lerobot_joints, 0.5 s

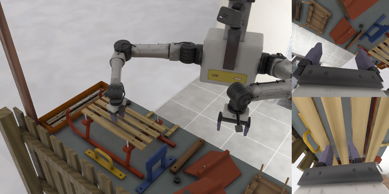R joints 93 83 -103 102 -92 80 -48, 430 -525 200, 0 0 -100, -93 38 0, 44. L joints 110 16 -95 70 108 -97 54, 600 63 436, 0 0 -100, 0 -100 0, 94. Torso joints 334. Base. Camera 1547 22 1298, -75 -26 -62, -31 95 -2
{"right_j1.pos": 92.9, "right_j2.pos": 83.0, "right_j3.pos": -102.6, "right_j4.pos": 102.3, "right_j5.pos": -91.7, "right_j6.pos": 80.3, "right_j7.pos": -48.5, "right_grip.pos": 47, "left_j1.pos": 110.2, "left_j2.pos": 15.8, "left_j3.pos": -94.7, "left_j4.pos": 69.6, "left_j5.pos": 108.0, "left_j6.pos": -97.5, "left_j7.pos": 54.2, "left_grip.pos": 100, "t1.pos": 333.7, "forward.pos": 0.0, "left.pos": 0.0, "turn_left.pos": 0.0}

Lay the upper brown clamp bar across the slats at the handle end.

{"right_j1.pos": 92.8, "right_j2.pos": 83.2, "right_j3.pos": -102.6, "right_j4.pos": 102.3, "right_j5.pos": -91.8, "right_j6.pos": 80.3, "right_j7.pos": -48.4, "right_grip.pos": 47, "left_j1.pos": 110.2, "left_j2.pos": 15.8, "left_j3.pos": -94.7, "left_j4.pos": 69.6, "left_j5.pos": 108.0, "left_j6.pos": -97.5, "left_j7.pos": 54.2, "left_grip.pos": 100, "t1.pos": 333.7, "forward.pos": 0.0, "left.pos": 0.0, "turn_left.pos": 0.0}
